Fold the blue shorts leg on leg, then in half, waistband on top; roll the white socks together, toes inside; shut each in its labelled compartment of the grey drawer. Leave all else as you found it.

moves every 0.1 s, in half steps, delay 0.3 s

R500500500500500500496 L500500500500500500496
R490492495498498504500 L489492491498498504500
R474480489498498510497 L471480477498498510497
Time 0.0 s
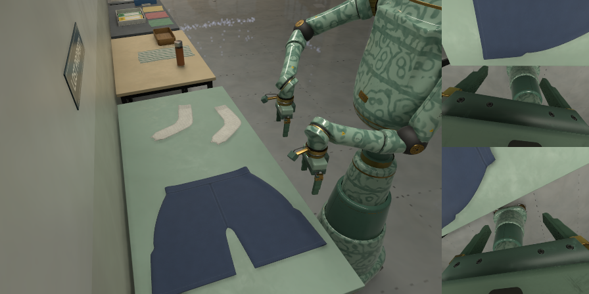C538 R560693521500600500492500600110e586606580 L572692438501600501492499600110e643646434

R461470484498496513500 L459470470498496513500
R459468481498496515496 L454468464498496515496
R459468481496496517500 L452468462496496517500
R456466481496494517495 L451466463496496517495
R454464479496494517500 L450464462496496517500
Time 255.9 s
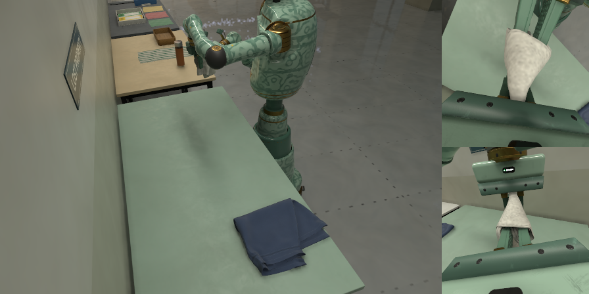C538 R473652620429523434430488571012e548690693 L467659614507599507568500427013e491618545

L492502491
L492502491
L491502490
L491502490
L490502492
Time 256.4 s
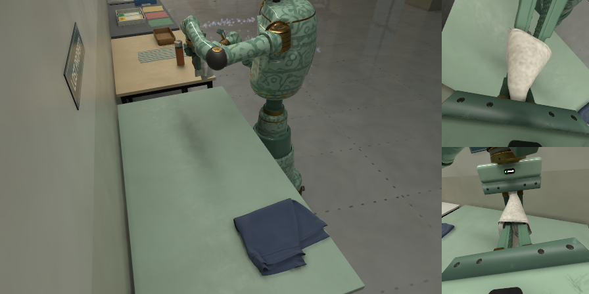C538 R473652620429523434430488571012e548690693 L464659612507599507568500427013e492619544

L490502492
L491502490
L491502490
L489502491
L489502491e503512497
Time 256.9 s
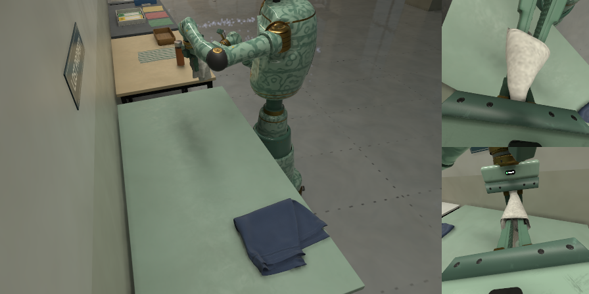C538 R473652620429523434430488571012e548690693 L461660609507599507568500427013e492620543

L489504491
L491504490
L491502490
L489502488
L488502489
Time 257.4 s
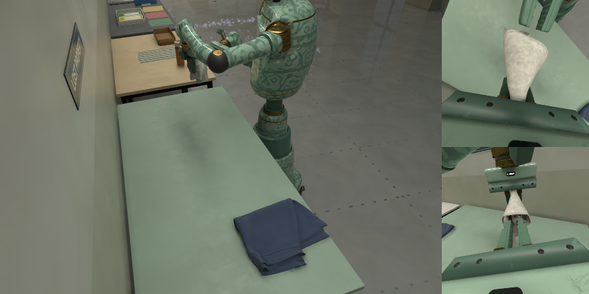C538 R473652620429523434430488571012e548690693 L458661606507599507568500427013e493622542

L489502491
L495502494
hold
hold
hold
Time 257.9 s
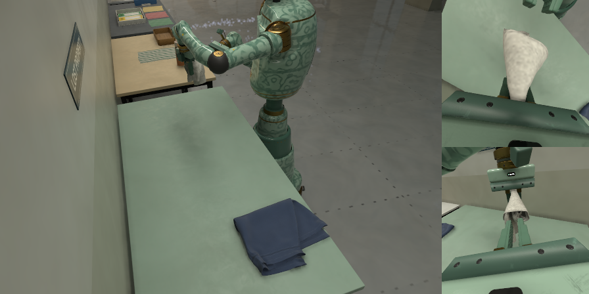C538 R473652620429523434430488571012e548690693 L455662603507599507568500427013e493623542

hold
hold
hold
Re488498511
Re479498522
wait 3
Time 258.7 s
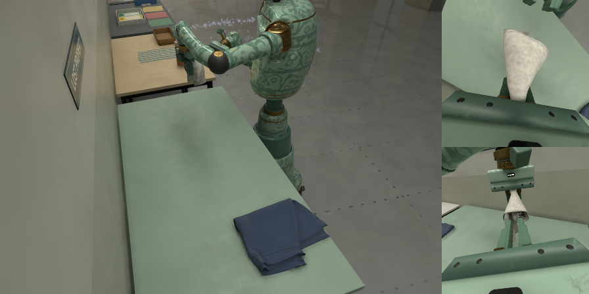C538 R473651619429523434430488571012e547690694 L455662603507599507568500427013e493623542

hold
B498501501
B492503503
B486505506
B480506509
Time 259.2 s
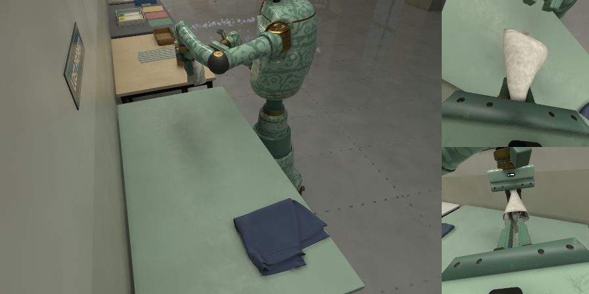C538 R473652619429523434430488571012e545690695 L455662603507599507568500427013e493623542

B475508511
B470511514
B464512516
B459513518
B455515520
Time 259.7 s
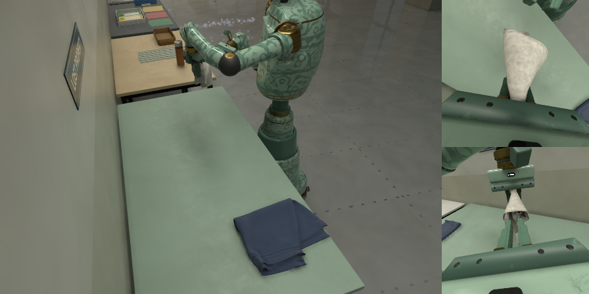C538 R484652613431523431428488568012e553690691 L466662596507599507571500429013e504623536

B452516521
B449517522
B446518523
B444519524
B444519525
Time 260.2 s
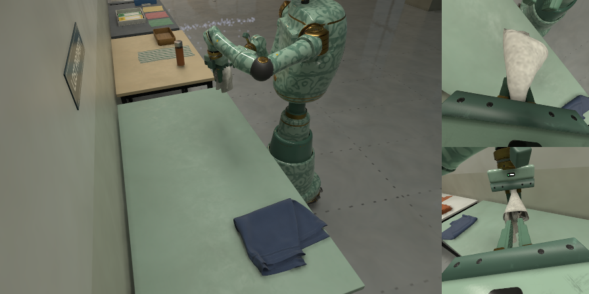C538 R511652597436523426423488563012e572690681 L494662579507599508576500435013e535623523

B443518526
B443518525
B444519524
B445518524
B447517523
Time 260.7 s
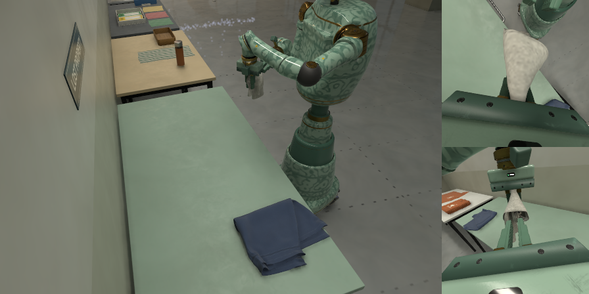C538 R546652580444523421417488555012e599690670 L532662560506599508581500442013e577623509

B450517522
B454516521
B458514519
B462513517
B467511514
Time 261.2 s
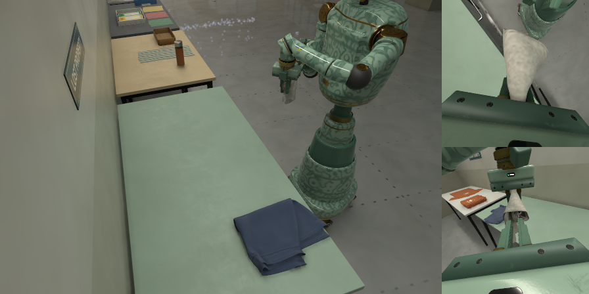C538 R581652568451523416413488548012e626690662 L568662547505599509586500449013e619623500

B471509512
B477508510
B483506508
B489504505
hold
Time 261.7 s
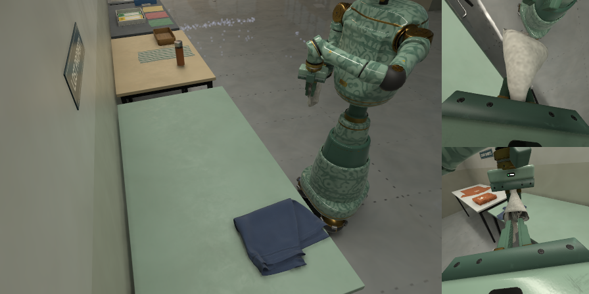C538 R604652561456523413410488543012e644690658 L593662540504599509589500455013e648623495

hold
hold
hold
hold
hold
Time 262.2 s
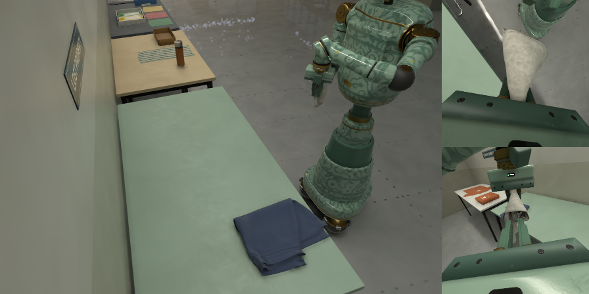C538 R608652560457523413410488541012e649690657 L597662539504599509590500456013e655623494

hold
hold
L500500500
R501508501e522512488 L501508501e500502497
R500522500e531526483 L501522501e500508494
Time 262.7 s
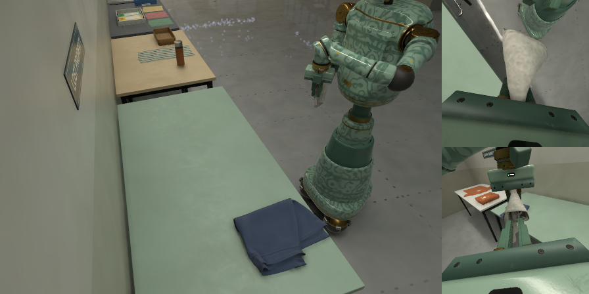C538 R608652560457523413410488541012e649690657 L597662539504599509590500456013e655623494

R500534500e515536489 L500534500500500500500e499520493
R499544499e504542499 L499544499e499530493
R500554500e507544505 L499552499e499536493
R500548500e504544502 L501546501e497536494
R501542501e501542499 L501542501e496536493
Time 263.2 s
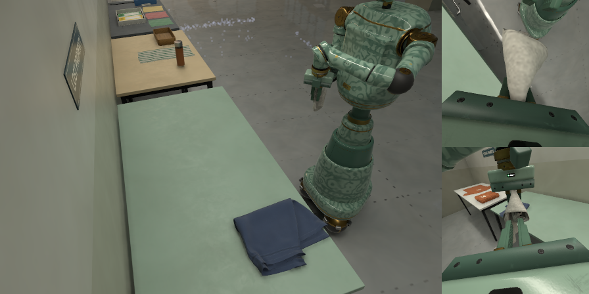C538 R608658560457523413410488541012e653695655 L597669539504599509589500455013e655625494

R501540501e499542499 L500540500e495536494
R500540500e496542498 L500540500e495536494
R500538500e487542501 L501540501e495536494
R500538500e486542502 L501538501e495536494
R500540500e483542505 L500538500e495536494
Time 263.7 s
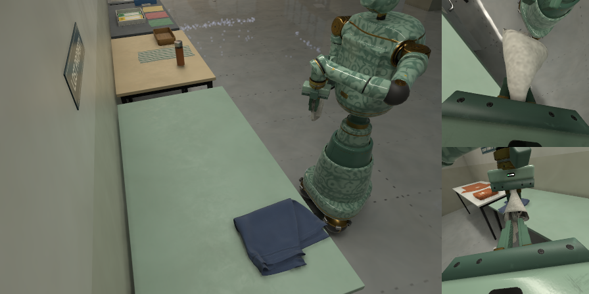C538 R608670560457523413410488541012e654707656 L597681538504600509589500455013e654636492

R501540501e481542506 L500540500e493536493
R500542500501500499500e487542504 L501540501e495536491
R497544500500500497500e493540498 L501536501e495534491
R496542498500500497500e494542497 L501532499e495530491
R496536498500500497500e491540490 L503524500e495526491
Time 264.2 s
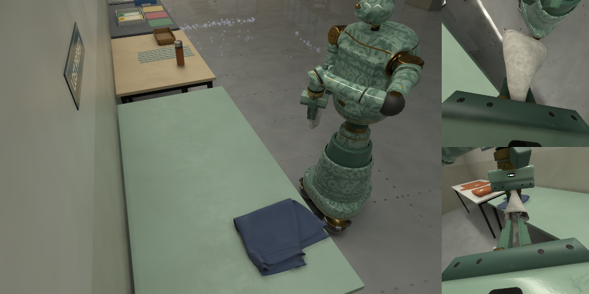C538 R608682560457523413410488541012e650719657 L597693538504600509589500455013e652646490

R499520499e492526491 L501512501
Re497508497 L501502501
hold
hold
R499504501501500499500
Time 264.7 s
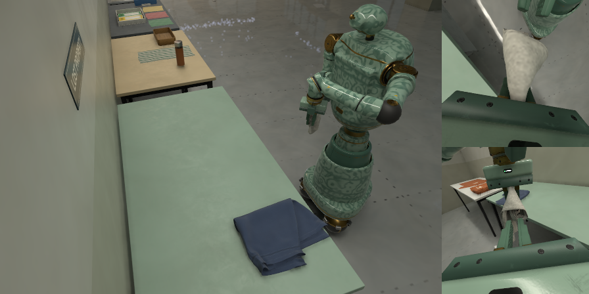C538 R607691560457524413410490541012e648729655 L597700538504600509590500455013e651653487

R499502501
hold
R500500500500500503500
R490500504502504509500
R477502510507508520500
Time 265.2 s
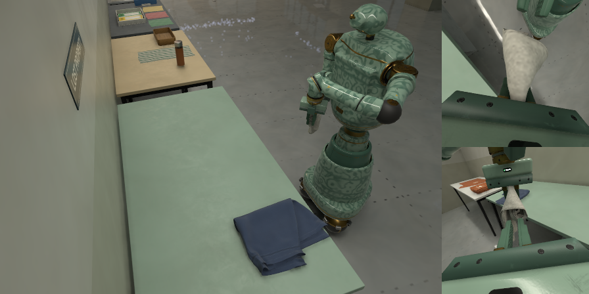C538 R607691560458525413409490541012e648729655 L597700539505599509589500455013e651653487

R465502518511512533500e498502513
R452498524516516545500e501502516
R443496532524518556500e497502521
R438490539530522570500e494502527
R437484546538526581500e496502531
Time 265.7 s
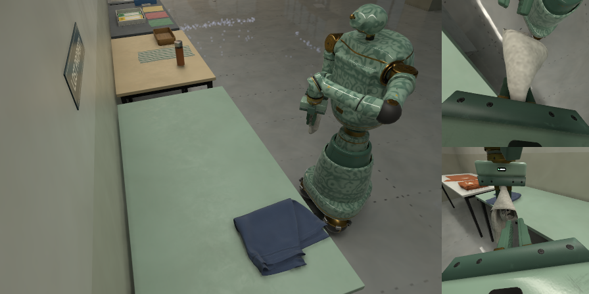C538 R601692563447521418417470546012e647729657 L597700539504599509589500455013e651653487

R442474549549528593500e495500534
R454466550560530602500e494500538
R466462546569530610500e492498539
R485460537579532617500e492498542
R506464524589534622500e492496545
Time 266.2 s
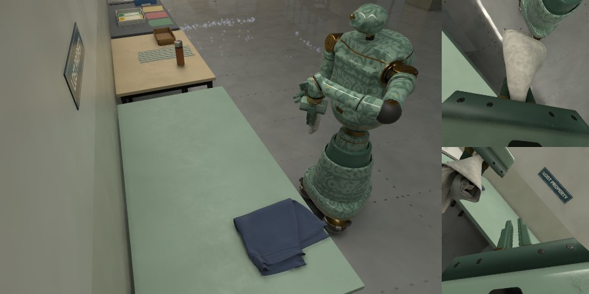C538 R585688573425501434466414538012e645730665 L597700539504599509589500455013e651653487

R526476508597536628500e492492548
R541498492602534634500e489490550
R551528479608532637500e487488552
R552562472612532642500e487486552
R550596471616528643500
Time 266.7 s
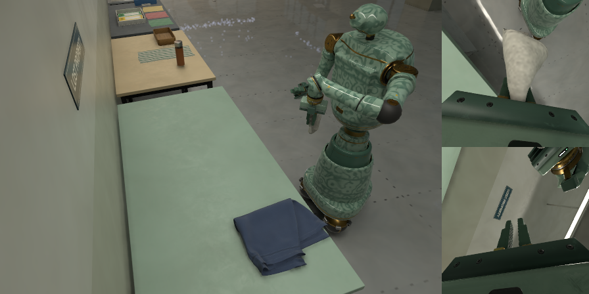C538 R584679581434458438574452453012e642728677 L597700539504599509589500455013e651653487

R536630481617524645500
R514656501617518642500
R490672525617510639500
R466676552618504634500
R445666579617500626500
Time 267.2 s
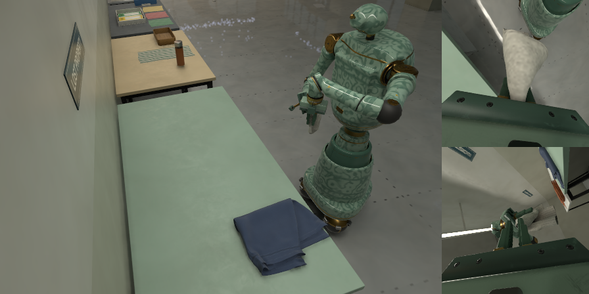C538 R596704575468477408516594471012e639725691 L597700539504600509589500455013e651653487

R429646604616496616500e488474543
R417618620612492606500
R411588629607492598500
R414560629600492587500
R420534623594494574500
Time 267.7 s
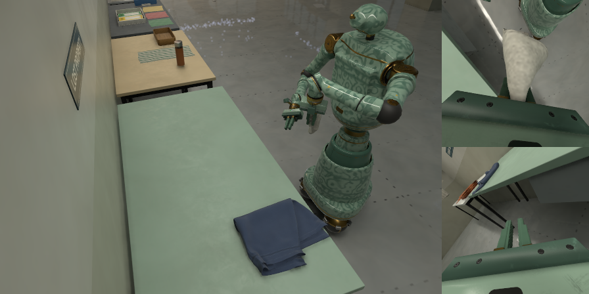C538 R582748596457538418419524554012e636718705 L597700539504599509589500455013e651653487

R426512612584494564500
R437498597574496555500
R452488581561498544500
R464484565548498535500
R474486545537498526500
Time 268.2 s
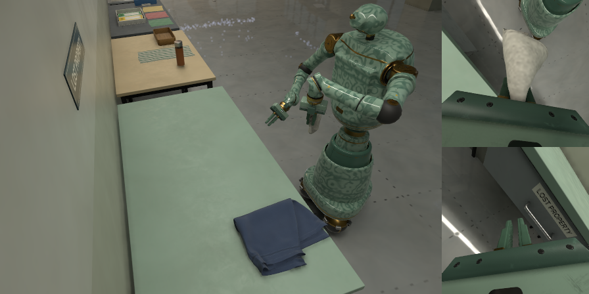C538 R559760630425551457437425520012e633711714 L597700539504599509589500455013e651653487

R484490528523500517500
R494494511510502508500
hold
hold
hold
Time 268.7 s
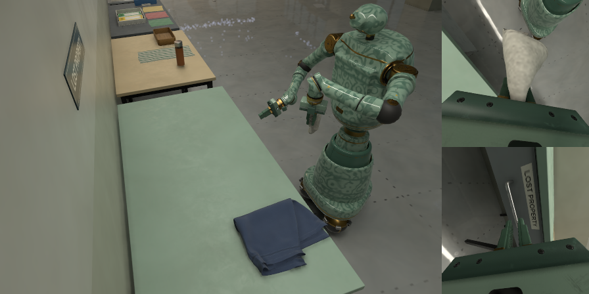C538 R551756643414542473460409487012e632707717 L597700539505599509589500455013e651653487

hold
R501500499
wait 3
R489508497499500501507
R476518495500500503515
R471522494500500503500
R468522491498498504508
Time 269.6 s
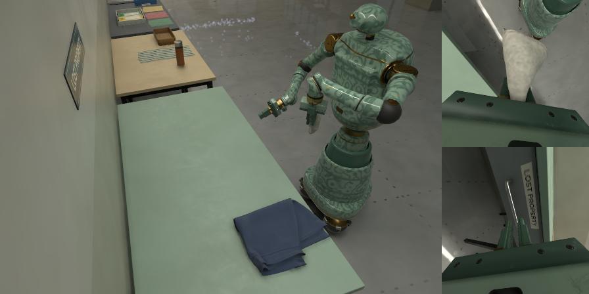C538 R551756643413542474460409488012e632708717 L597700539504599509589500455013e651653487

R466522493
R464522492500500503507
R464522490
R462520488499500501500
R462518488499500501500
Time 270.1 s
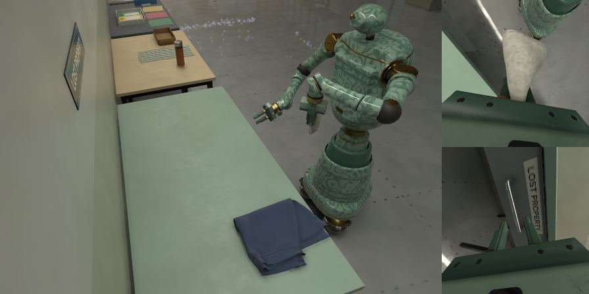C538 R543762641412539472463408488035e629712710 L597700539504600509589500455013e651653487

R464518490
R464516490
R464514490
R467512490
R469510490
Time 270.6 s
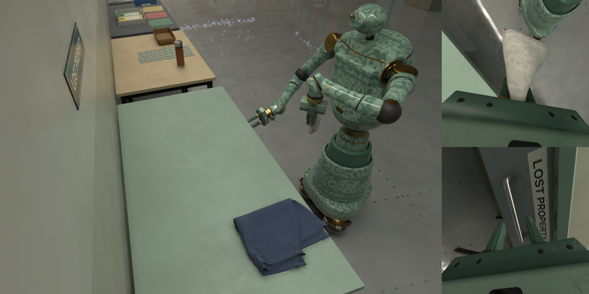C538 R532768638412538472464407489042e624715701 L597700539504600509589500455013e651653487

R482506495
hold
hold
hold
hold
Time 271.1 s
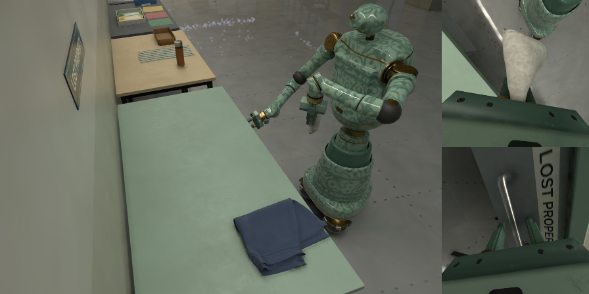C538 R523772635412538472464407489042e620716692 L597700539504600509589500455013e651653487

R500498500500500500486
hold
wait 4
R500500500500500500486
hold
hold
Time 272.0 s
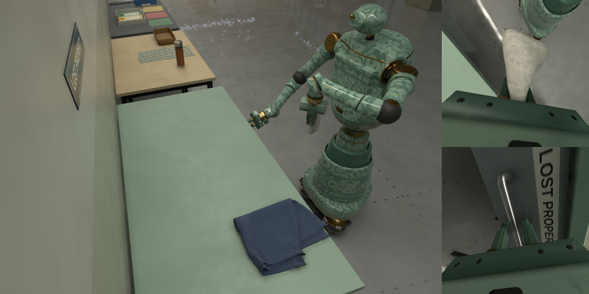C538 R523772635412538472464407489028e620716693 L597700539505599509589500455013e651653487

hold
R503498500500500500486
hold
hold
hold
hold
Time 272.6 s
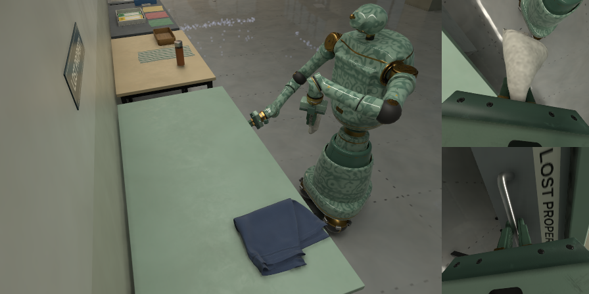C538 R523772635412538472464407489012e620716692 L597700539505599509589500455013e651653487

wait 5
R507498502499500501500
R514498504
R521498505
R524498505
R525498507
R525498507
R525498507
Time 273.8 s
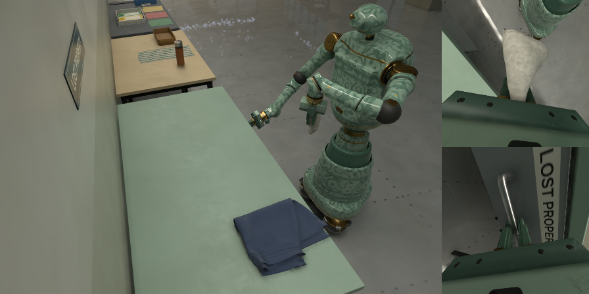C538 R525772636412538472464407488012e621717694 L597700539505599509589500455013e651653487

R524498505
R525498507
R525498507
R528498507
R528498507
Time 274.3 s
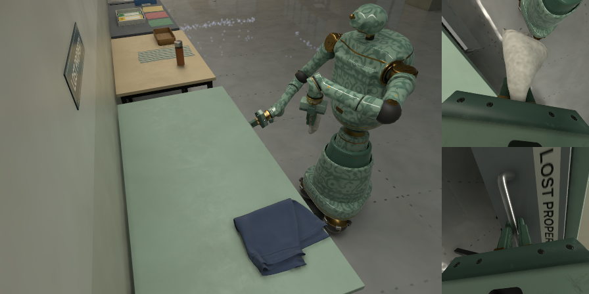C538 R532772638412538472464407488012e625717698 L597700539505599509589500455013e651653487

R528498507
R528498507
R529498509
R531498507
R531498507
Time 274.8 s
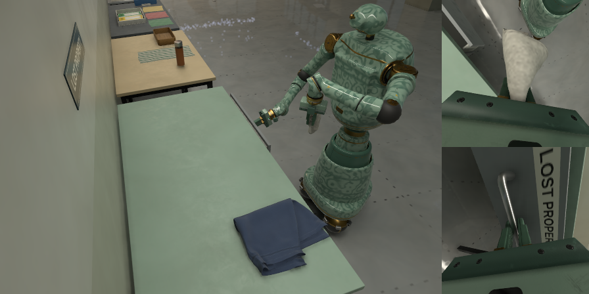C538 R539772640412537472464407488012e630717703 L597700539505599509589500455013e651653487

R532498509
R532498509
R531498507
R531498507
R532498509
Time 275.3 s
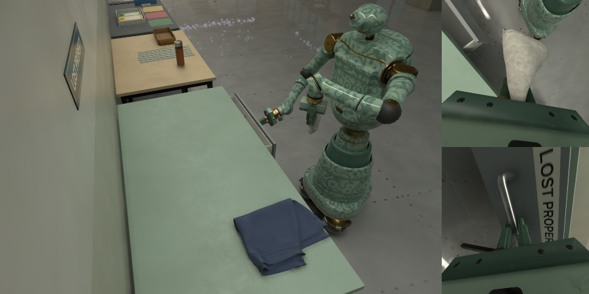C538 R546772642412537472464407488012e636717707 L597700539505599509589500455013e651653487

R532498509
R532498509
R532498509
R532498509
R532498509
